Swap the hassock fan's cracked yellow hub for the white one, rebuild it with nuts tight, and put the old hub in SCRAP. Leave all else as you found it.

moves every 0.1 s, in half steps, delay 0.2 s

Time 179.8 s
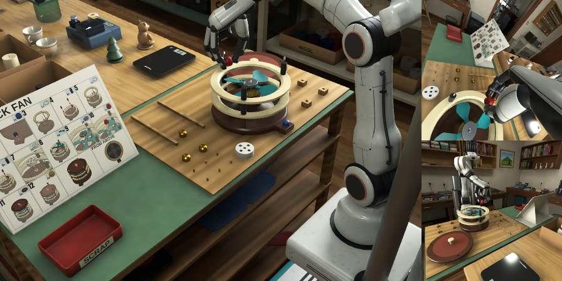C539 R505663556502600498400502494020t521545676i534586678m509588677r485561579l469559572e587613476

R412474474505554506500
R409490476505552504500
R415518477503550503500
R427544479503548503500
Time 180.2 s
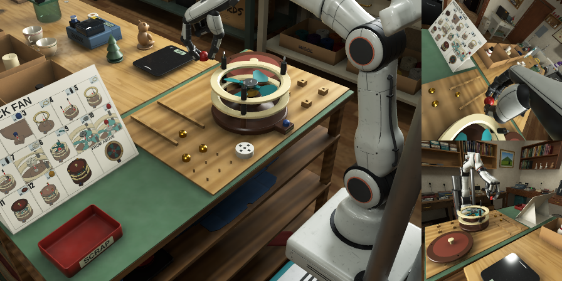C539 R485658551502600499407502536020t520546676i534586678m509588678r485561579l469559572e586612470

R444556484503550503500
R460558488503554503500
R469560491503554503500
R469568491503552503500
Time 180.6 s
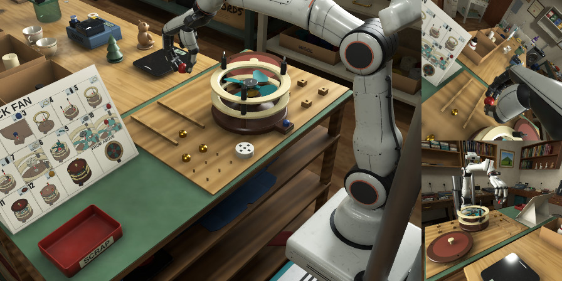C539 R472669548501600498428502569020t520546676i534586678m509588678r485561579l469559572e582612468

R469576491504552501500
R467590491502556501500
R465600490502560501500
R467608491502564499500t502511498
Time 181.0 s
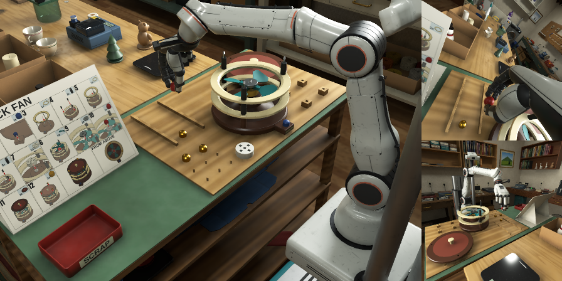C539 R465685546499600499462501592020t520546676i534586678m509588678r485561579l469559572e574614469

R467608491501564498500
R477588493501544498500
R488562497501518498500
R498536499
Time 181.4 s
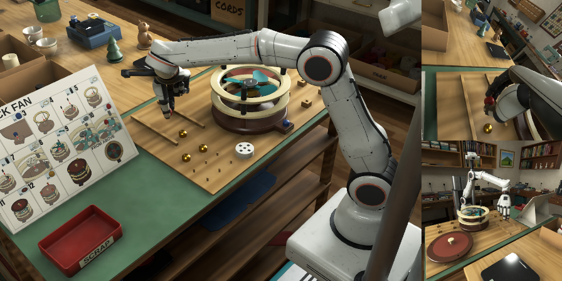C539 R458708544500600499504501600020t521546676i534586678m509588678r485561579l469559572e557623473

R502526499500500500500t501509498
R504518499t501507498i499497499m500495498
R502508501
R502502501
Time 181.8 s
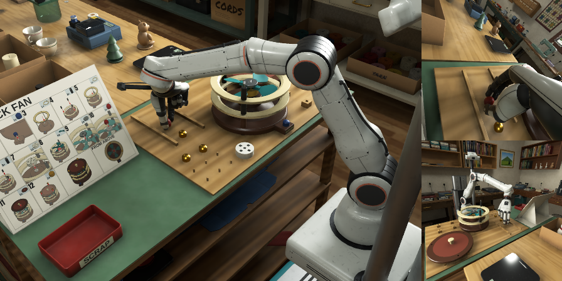C539 R458714544500600500506500600021t521545676i534586678m509588678r485561579l469559572e554624473

hold
hold
hold
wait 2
R504498501
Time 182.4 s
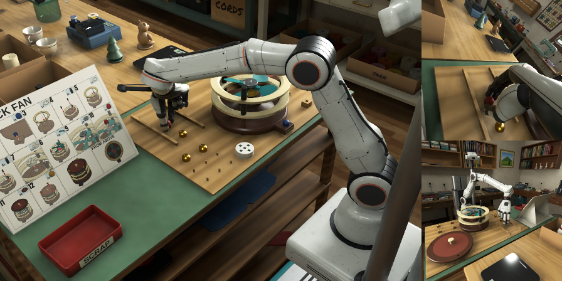C539 R458715544500600500506500600021t521545676i534586678m509588678r485561579l469559572e554624473

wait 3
Rt500505499i499498499m500497499
R502496501t500501500i500499500m500499500
Rt500499500i500501500m500501500
Rt500499500i500502500m500502500
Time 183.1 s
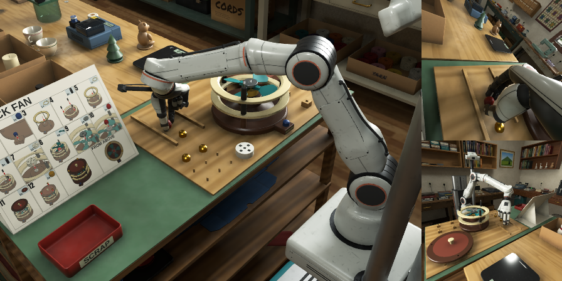C539 R458715544500600500506500600021t521545676i534587678m509588678r485561579l469559572e554624473

Rt500498500i500503500m500502500
Rt500497500i500503500m500503500
Rt500494500i500507500m500506500r500498503l501498503
Rm500505500r500499505l500499505
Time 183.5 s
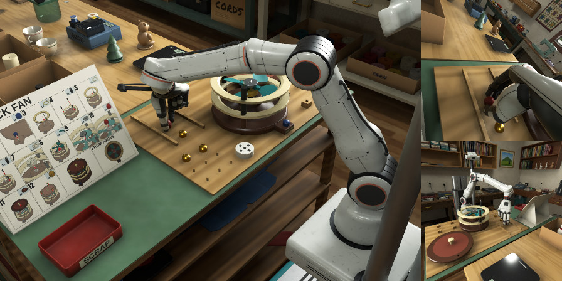C539 R458715544500600500506500600026t521543677i534589678m509590678r485561579l469559572e554624473

Rr501496507l501497508
Rr500498508l501498507
Rr500500506l500500504
Rr500500506l500500502
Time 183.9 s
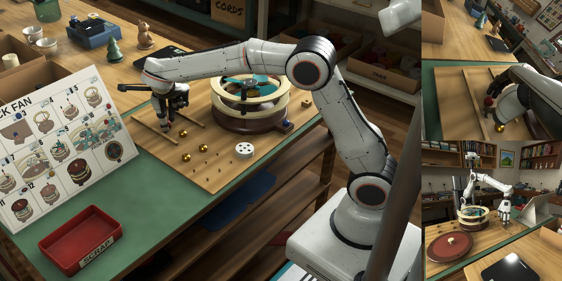C539 R458715544500600500506500600037t521537677i534596678m509595678r486558586l469557579e554624473

R502488499r500500503l501500502
R502466499r500500503l501500502
R502446501r500500502l501500502
R504432501l500499502
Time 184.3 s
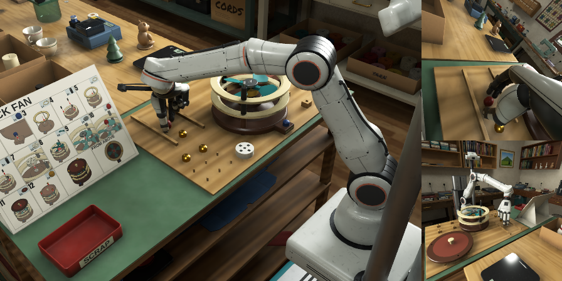C539 R458713544500600500506500600037t521537677i534596678m509595678r486557592l469556582e555624473

R504424501
R502418499
R502416499
R502414501
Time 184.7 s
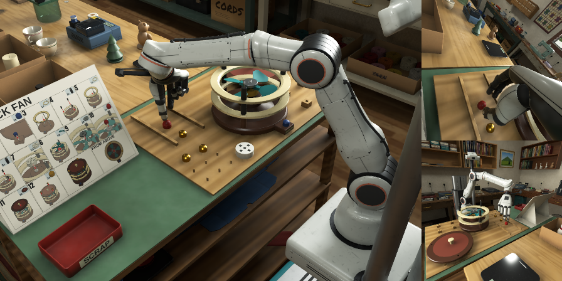C539 R458698544500600500506500600037t521537677i534596678m509596678r486557594l469555585e557622472

R502412501
R504414501
R502414501
R502414501
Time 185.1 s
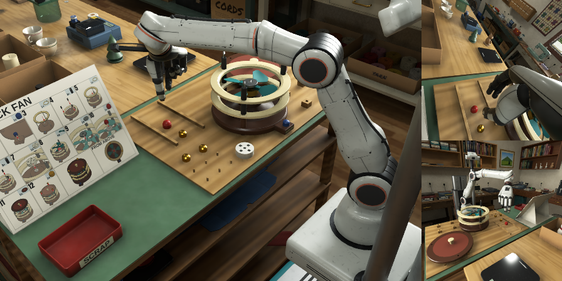C539 R458679544500600500506500600037t521537677i534596678m509596678r486557594l469555585e557622472

R502430499
R504460499
hold
R502502501
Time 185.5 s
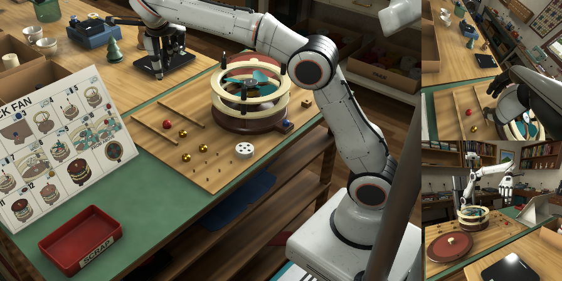C539 R458663544500600500506500600037t521537677i534596678m509596678r486557594l469555585e555624473

R502500501
Ri500501500
Rt500491502i499512503m499490494
Rt500473503i495531503m498474473
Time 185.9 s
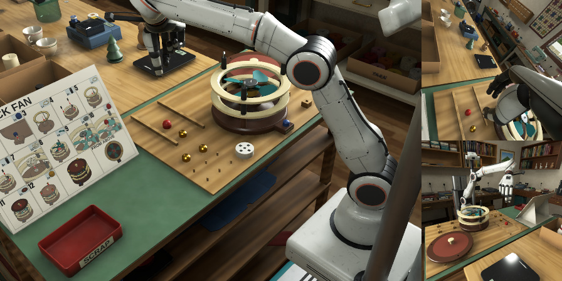C539 R458663544500600500506500600037t521537677i534596678m509596678r486557594l469555585e554624473

Rt500457500i493543500m499469449
Rt501457497i490539496m501479444
Ri492523495m502493458
hold
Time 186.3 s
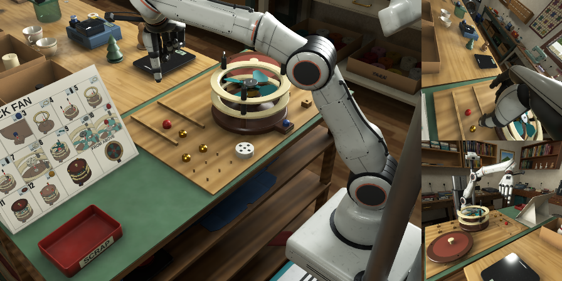C539 R458663544500600500506500600083t521497678i527639679m508563628r486557594l469555585e554624473

Rt500497499m501499490
Rm500499496
R504488501t500508501i500496501
R504464501t500514501i500491502
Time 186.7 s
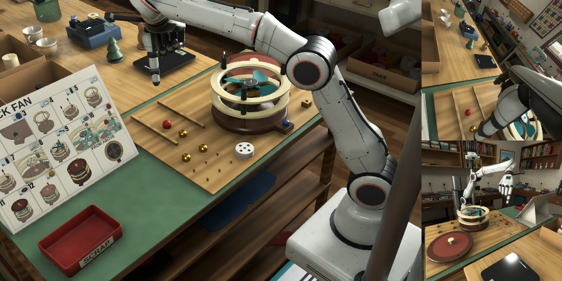C539 R458663544500600500506500600099t522485675i522648676m509562606r486557594l469555585e554624473

R511438505t500515501i500490501
R524418511500498500500t500512500i500488500
R543416525t500512500i500488500
R567434540500498500500t499513500i499487500
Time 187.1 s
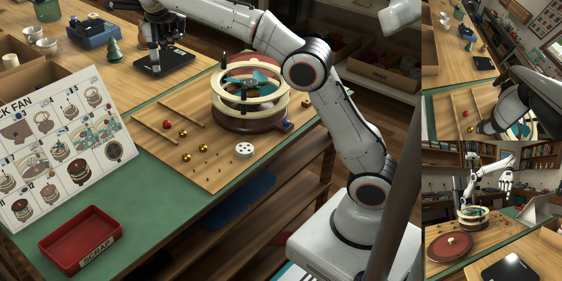C539 R460651545500600500505500600077t522501677i522636678m509562606r486557594l469555585e552626475

R586460550500498500500t499514500i499487500
R596482549500498500500t500512500i500488500
R600496544500498500500t500510500i500488500
R605498534502498501500t500509500i500488500
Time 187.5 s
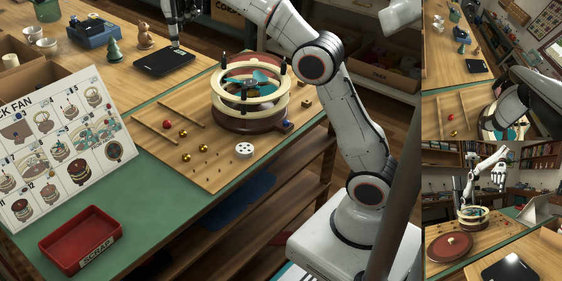C539 R477641555500600500503500600053t521517677i521620678m509562606r486557594l469555585e563620476

R606496522t500501500i500497500m500500499r500500499
R609496513502498499500t500497500i500499500m500501500r499500500
R608500506t500502500i500497500m500501500
R610506503t500503500m500500499
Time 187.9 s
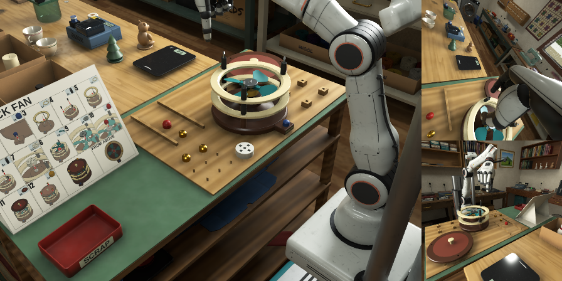C539 R500641561500600500501500600044t521522677i521612678m509562605r486557594l469555585e582612468

R606520502500498500500t500501500i500499500m500499500
R594542500t500502500i500499500r501500500
R579566500501498498500t501507499i501494499m500500499r501500498l501501498
R556586500t500502500i500499500m500500501r501500500l501500500
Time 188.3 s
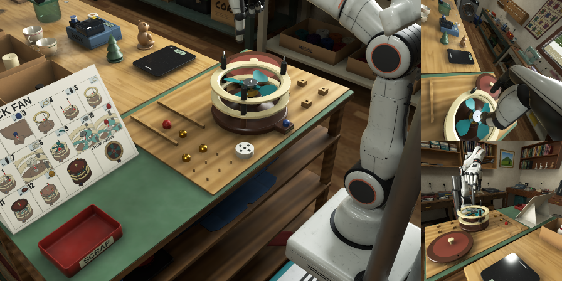C539 R522647561499600500499500600040t521524677i521609678m509562605r485557594l469555585e598610457

R532590499m500500501
R515582500501498498500m500500501r500500501
R506560500
R502536501
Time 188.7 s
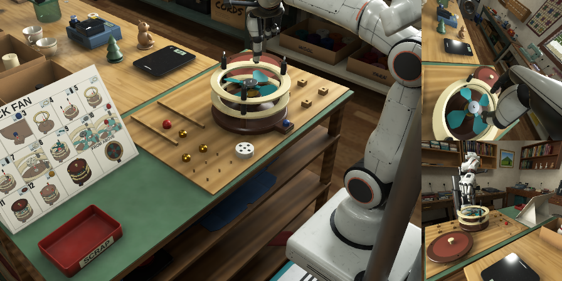C539 R530665561499600500498500600037t521526677i521607678m509561606r486557594l470555585e604610450

R500518500
R500506500
R502502501
hold
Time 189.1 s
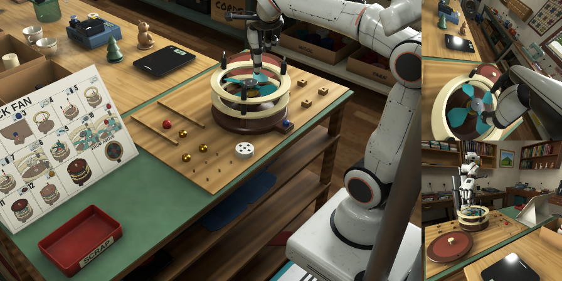C539 R531671561500600500498500600038t521526677i521608678m509562605r486557594l470555585e604610450

hold
R501500498
hold
hold
hold
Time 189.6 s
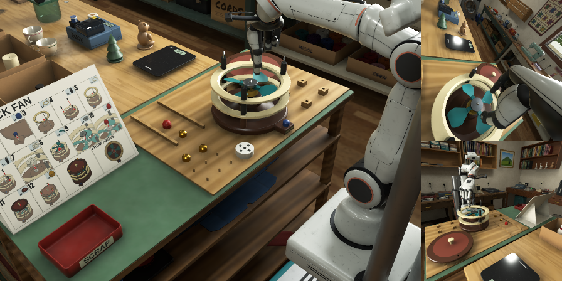C539 R530671561500600500498500600038t521526677i521608678m509562605r486557594l470555585e604610449

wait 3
R500500500
hold
hold
R494510498500492500500
R488522499500482500500
R484534497500476500500
R484542497500476500500
R490546497502486501500
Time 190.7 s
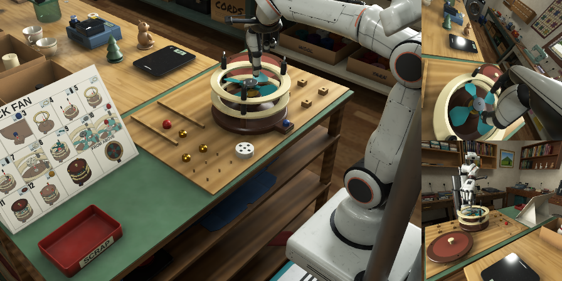C539 R529675561500600500489500599038t521526677i521608678m509562605r486557594l470555585e604610449

R496544499
R499534498
R501526498499500502500
R500516500
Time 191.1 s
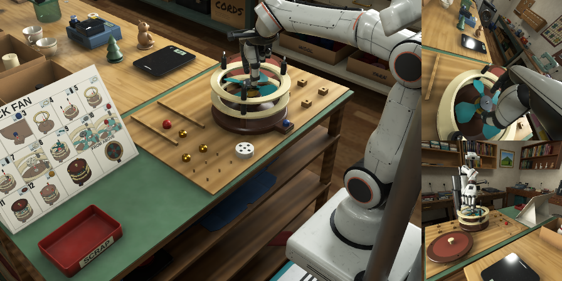C539 R527684561501600500480500598038t521526677i521608678m509562605r486557594l470555585e604610450

R500508500
hold
R502500499
R502500501
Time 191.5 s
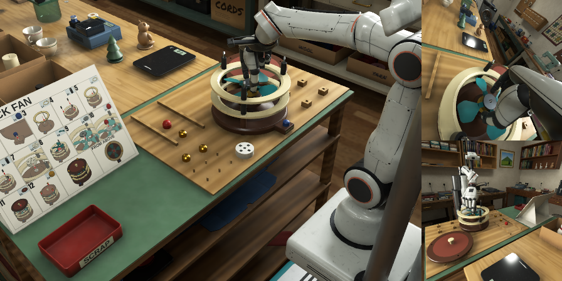C539 R526688560500600500480500598038t521526677i521608678m509562605r486557594l470555585e604610450

Rt500506500i500495500
Ri500489500
Rt500506500
Rt500505500i500495500
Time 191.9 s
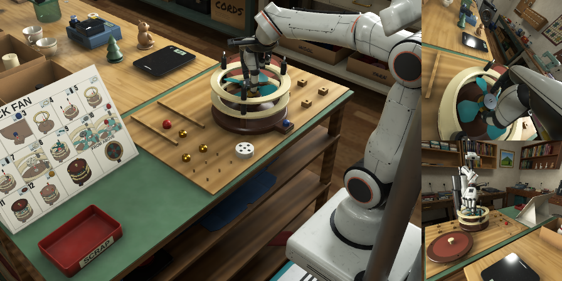C539 R527688561500600500480500598031t521530677i521603678m509562605r486557594l470555585e604610450

Rt500504500i500500499
Rt500499500i500498500
Rt500502499i500494499m500500499r499500499l500500499
Rt501505499i501490499m500500496r500500496l500501497
